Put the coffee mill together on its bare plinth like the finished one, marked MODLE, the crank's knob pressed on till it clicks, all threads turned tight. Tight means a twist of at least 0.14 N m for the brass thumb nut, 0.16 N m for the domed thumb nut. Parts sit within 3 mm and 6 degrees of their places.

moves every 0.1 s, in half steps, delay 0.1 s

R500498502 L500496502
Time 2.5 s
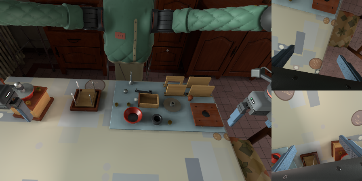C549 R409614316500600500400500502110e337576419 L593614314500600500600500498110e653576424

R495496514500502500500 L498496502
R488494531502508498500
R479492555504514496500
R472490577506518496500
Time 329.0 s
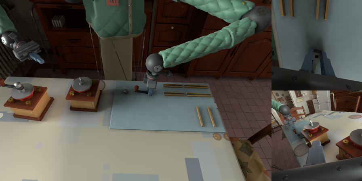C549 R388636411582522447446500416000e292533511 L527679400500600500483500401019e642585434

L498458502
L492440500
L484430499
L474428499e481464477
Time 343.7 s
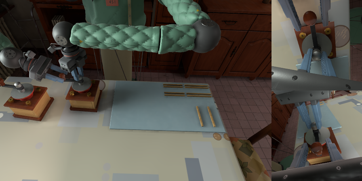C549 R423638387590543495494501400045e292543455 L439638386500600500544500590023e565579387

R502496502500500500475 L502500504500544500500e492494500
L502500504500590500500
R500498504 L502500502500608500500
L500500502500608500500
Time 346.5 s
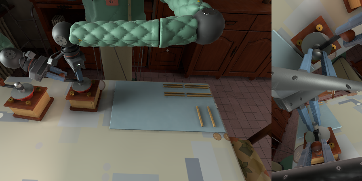C549 R423638387590543495494501400024e292543455 L439638386501600499448501585023e565570387

L500498504500564502500e494504498
hold
hold
L502498504500500500500
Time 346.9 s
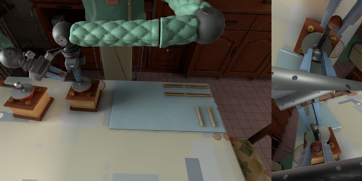C549 R423638387590543495494501400024e292542455 L439638386500600499484501599023e565570387

hold
L502500502502492500510
L502500502502454500509
L500500504500412500500
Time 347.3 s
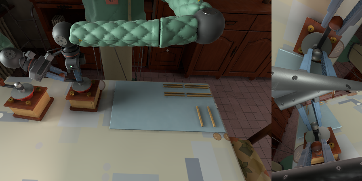C549 R423638387590543495494501400024e292543455 L439638386500600500478500598025e565570387

L500498504500392500500e494508498
L502496502500390500500
L502494502500390500500
L502496502498390500500
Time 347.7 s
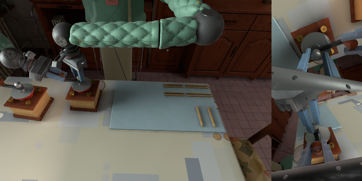C549 R423638387590543495494501400024e292543455 L439638386500600500415500553032e565571387

L502498502498390500500
L502496502500392500500e494508500
L502496502500392502500
L500498502500390500500
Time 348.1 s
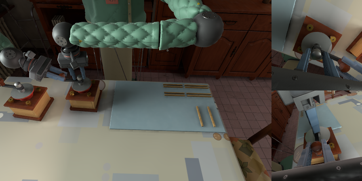C549 R423638387590543495494501400024e292543454 L439638386500600500404500473032e565573387

L502502504500390500500e492514498
L500494502500390500500
L502494504500390500500
L502494502500392500500
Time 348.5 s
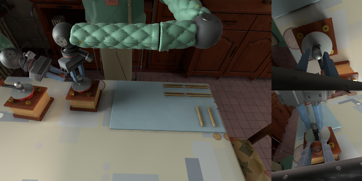C549 R423638387590543495494501400024e292543455 L439638386500600500455500411032e565575387

L502500502500392500500e494512500
L502498502500392500500
L502498504500392500500
L502500504500392500500e494516500
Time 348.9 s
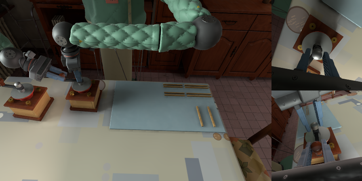C549 R423638387590543495494501400024e292542454 L439638386500600500535500406032e565576387

L500496502500392500500
L500496502500392500500e494510498
L502498502500390500500
L502496502498392500500
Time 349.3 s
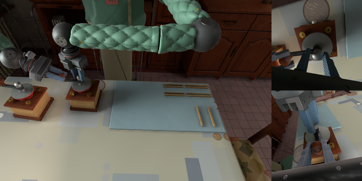C549 R423639387590543495494501400024e292543455 L439639386500600500593500463032e565578387

L502494502498392500500
L502500504500392500500
L502498502500390502500e496520502
L500496502500388502500
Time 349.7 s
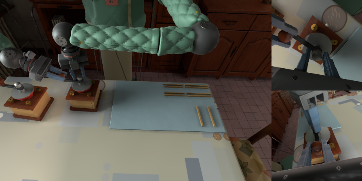C549 R423638387590543495494501400024e292543455 L439639386500600500591500542032e565581387

L500496502500390500500e494514500
L502500504500400500500
L502496502500438500500
hold
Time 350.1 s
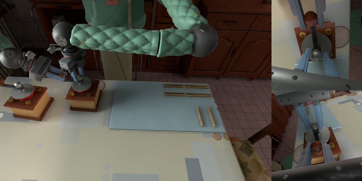C549 R423638387590543495494501400024e292543455 L439638386500600500536500593032e565584388

hold
L502498504498500500500
hold
hold
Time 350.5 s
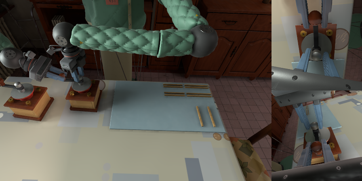C549 R423638387590543495494501400024e292543455 L439638386500600500532500595032e565585388

R504494502 L504496500500500500487
R506492502 L506496500500508500500
R504494502 L504498500500546500500
L502498502500588500500
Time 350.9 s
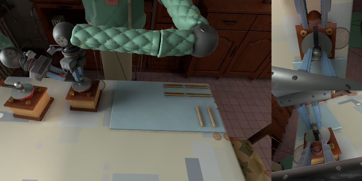C549 R423638387590543495494501400024e292543455 L440638386500600500538500592023e566585388

L502498502500606500500e494486498
L502498502500610500495
L502498502500608500500
L502498502500612500500e494488498
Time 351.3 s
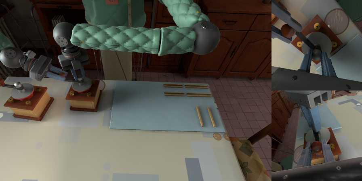C549 R423638387590543495494501400024e292543454 L440638386500600500592500539023e566582388

L502498502500612500500
L500498502500610500500
L500498504500610500500
L500498504500610500500e492490498
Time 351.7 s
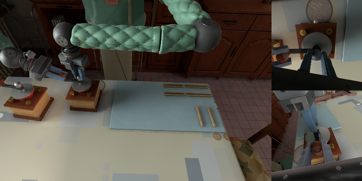C549 R423638387590543495494501400024e292543454 L440638386500600500591500458023e566579388

L500498502500608500500
L500498502500608500500
L500498502500610502500e494496500
L500498504500612502500
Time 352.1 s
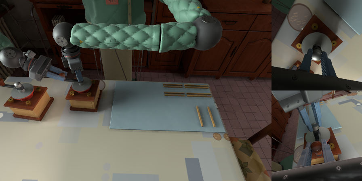C549 R423638387590543495494501400024e292543455 L440638386500600500530500405023e566577387

L500498504500610500500
L500498504500608500500
L500498504500608500500
L502498504500610502500
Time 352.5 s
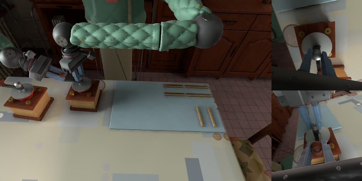C549 R423638387590543495494501400024e292542454 L440638385501600500451500413023e566574387

L502498504500612502500e494494498
L500498502500610500500
L500498504500610500500
L500498504500612502500e494496498
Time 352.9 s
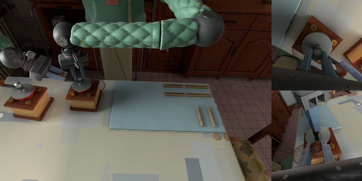C549 R423638387590543495494501400024e292543455 L440638385501600500403501477023e565573387

L502498504500612502500
L502498504500610500500
L500498502500610500500
L500498502500610500500e494498498
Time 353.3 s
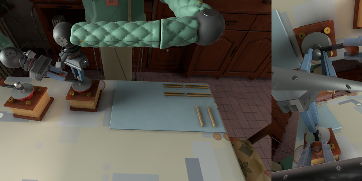C549 R423638387590543495494501400024e292543455 L440638386501600500418501557023e565571387

L502498504500610502500
L502498504500604502500
L502498502500566500500
L502498502
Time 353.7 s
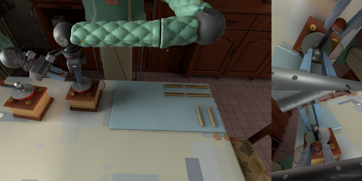C549 R423638387590543495494501400024e292543454 L440638386500600499480500598023e566570387

L502498502500504500500
hold
hold
L502498502500454500510e494502498
L502498502500408500509
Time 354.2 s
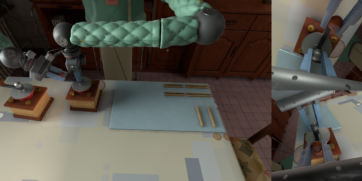C549 R423638387590543495494501400024e292543454 L440638386500600500484500599023e565570387

L502498504500392500500
L502498504500390500500
L502496502500390500500e494506498
L502496502500388500500
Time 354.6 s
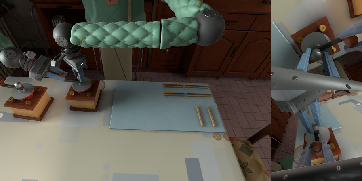C549 R423638387590543495494501400024e292543454 L440639386500600500421500562032e566572387

L500496502498390500500
L500496502498390500500
L502498502500392500500
L502498502500392500500e496510500
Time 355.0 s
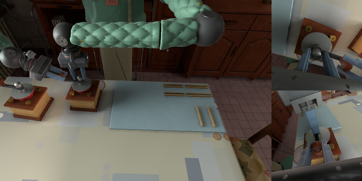C549 R423638387590543495494501400024e292543455 L440639386500600500402500483032e565573387

L502496502500392500500
L500496504500390500500
L502502504500390500500e494514498
L502496502498390500500
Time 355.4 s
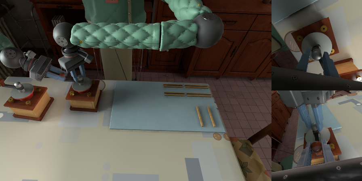C549 R423638387590543495494501400024e292543454 L440639386500600500446500416032e566575387

L502494502500392500500
L502494502500392502500
L502500504500392500500e494516500
L500498504500390500500
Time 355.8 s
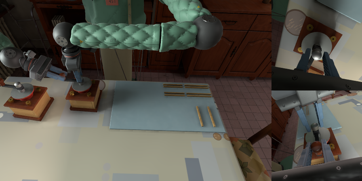C549 R423638387590543495494501400024e292543455 L440638385500600500525500403032e566576387

L500498502500392500500
L502498502500390500500e496516500
L502496502500388500500
L502496502498392500500e494514500
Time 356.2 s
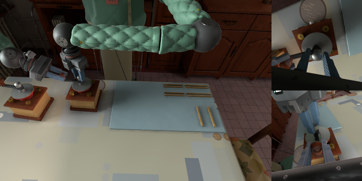C549 R423638387590543495494501400024e292543454 L440639386500600500589500454032e566579388

L502498502498392500500
L502498502500392502500e494512500
L500498504500388502500
L502496504500392500500
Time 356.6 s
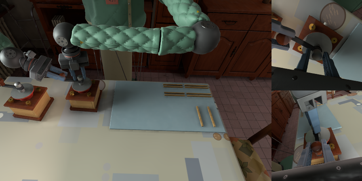C549 R423638387590543495494501400024e292543454 L440639386500600500594500535032e566581388

L502496502500390500500
L502498502500398500500
L500498502500436500500
hold
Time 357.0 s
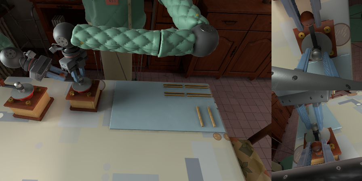C549 R423638387590543495494501400024e292543455 L440639386500600500541500591032e566585388

hold
L502496504500500500500
hold
L502498502
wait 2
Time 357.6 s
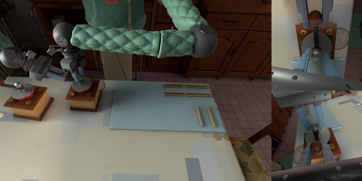C549 R423638387590543495494501400024e292543455 L440639386500600500532500595032e566585388

L502496502498546500487e496488498
L502496502498592500500
L502496502500606500500
L502498504502608500500e494488498
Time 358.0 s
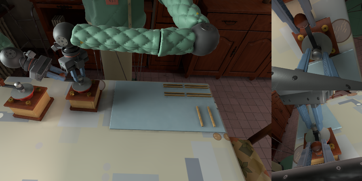C549 R423638387590543495494501400024e292543454 L440639386500600499569500572023e566583388

L502498502500608500500
L500498502500608500500
L500498502500612500494
L500498504500612500500e492488498
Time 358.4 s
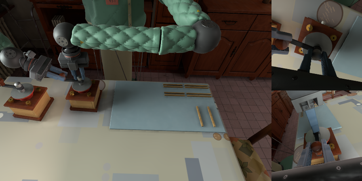C549 R423638387590543495494501400024e292543455 L440639385500600500600500499023e566580388

L502498504500610500500
L502498502500610500500
L500498502500610500500
L500498502500610500500e492492498
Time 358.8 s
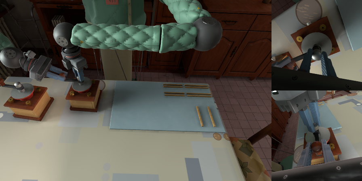C549 R423638387590543495494501400024e292543454 L440639386500600500566500425023e566577387

L500498504500608500500
L500498504500608500500
L500498504500608500500e494496500
L502498502500610502500
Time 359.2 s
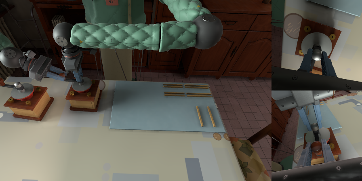C549 R423638387590543495494501400024e292543455 L440639386501600500490500400023e565575387

L502498502500610502500
L502498504500610500500
L500498504500608500500e490494497
L500498504500608500500
